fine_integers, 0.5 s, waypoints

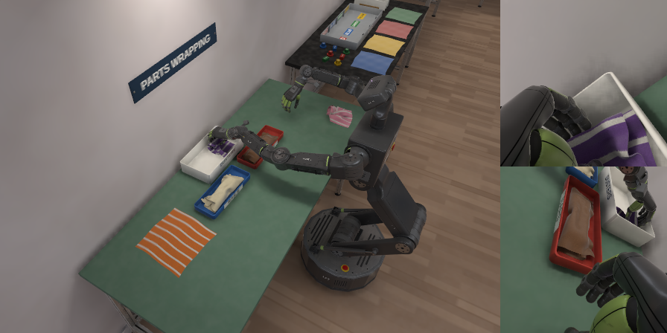R 533 -208 118, 0 0 -100, 31 95 0, 38, tips 15 20 124, 21 74 126, 4 73 125, -13 73 121, -28 75 109. L 799 177 44, 35 0 -93, -93 -1 -35, 35, tips 15 -22 124, 21 -72 125, 4 -72 125, -12 -72 122, -28 -75 109. Base. Camera -154 1337 1407, 37 -58 -73, -85 -53 -1
53310,-20785,11804,4988,31002,26,3825,1510,2019,12447,2105,7353,12557,391,7334,12518,-1254,7340,12125,-2762,7540,10912,79881,17666,4367,-20301,20175,-3715,3514,1495,-2180,12394,2109,-7174,12521,387,-7214,12520,-1223,-7241,12168,-2750,-7477,10907,0,0,0

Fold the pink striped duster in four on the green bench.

53319,-20794,11797,4989,31003,40,3789,1513,2028,12448,2107,7348,12559,382,7356,12517,-1251,7345,12122,-2738,7519,10897,79740,17586,6214,-20215,20277,-3716,3507,1487,-2193,12395,2113,-7212,12525,376,-7262,12497,-1254,-7232,12167,-2722,-7408,10935,7,-20,-3
